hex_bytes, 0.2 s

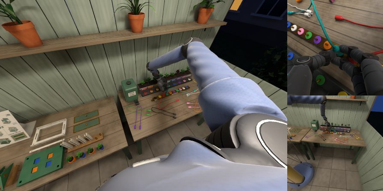R 270 809 796, 55 82 -12, -63 32 -71, 0, tips 0 -9 175, 15 18 179, -15 -1 173. Base. Camera 1736, 0 75 66, 100 0 0

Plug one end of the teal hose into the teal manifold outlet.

800800800800800800FFF800800800800800800800800800800800800
